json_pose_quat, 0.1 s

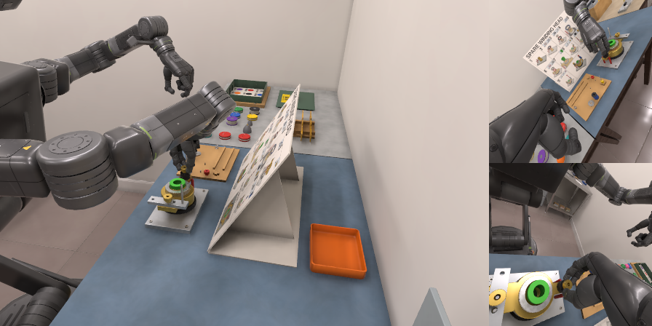R 487 39 92, 0 0 -100, -69 73 0, 11, tips 13 33 124, 24 59 125, 6 59 125, -10 41 62, -21 40 56. L 426 343 173, 0 0 -100, -81 58 0, 18, tips 16 -23 107, 17 -70 108, 6 -44 74, -10 -40 66, -22 -39 59. Base. Camera 619 -703 533, 2 87 -50, 100 -1 3
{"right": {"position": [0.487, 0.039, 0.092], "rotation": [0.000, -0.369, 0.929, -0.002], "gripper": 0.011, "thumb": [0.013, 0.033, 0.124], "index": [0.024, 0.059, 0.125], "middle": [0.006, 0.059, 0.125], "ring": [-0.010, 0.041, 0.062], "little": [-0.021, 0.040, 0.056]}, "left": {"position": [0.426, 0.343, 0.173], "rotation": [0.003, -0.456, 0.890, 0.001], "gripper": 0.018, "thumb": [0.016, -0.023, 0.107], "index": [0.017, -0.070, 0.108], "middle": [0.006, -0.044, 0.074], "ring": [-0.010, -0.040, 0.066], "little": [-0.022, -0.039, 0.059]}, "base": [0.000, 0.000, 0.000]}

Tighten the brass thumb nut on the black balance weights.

{"right": {"position": [0.486, 0.038, 0.093], "rotation": [-0.001, -0.189, 0.982, -0.002], "gripper": 0.000, "thumb": [0.017, 0.046, 0.121], "index": [0.022, 0.052, 0.123], "middle": [0.006, 0.054, 0.123], "ring": [-0.010, 0.041, 0.059], "little": [-0.021, 0.039, 0.054]}, "left": {"gripper": 0.019, "thumb": [0.016, -0.024, 0.107], "index": [0.016, -0.070, 0.108], "little": [-0.021, -0.039, 0.059]}}
